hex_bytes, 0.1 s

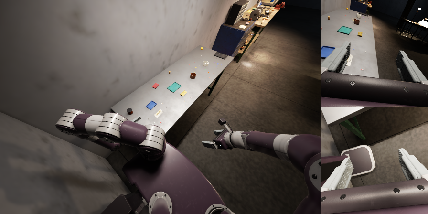R 286 598 206, -26 90 35, 80 0 60, 94. L -116 663 339, 72 7 69, 69 -12 -71, 94. Camera 901, 0 82 58, 100 0 0

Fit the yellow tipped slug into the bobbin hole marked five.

7FD80681B8008008010007EA7F580A7FF800800000
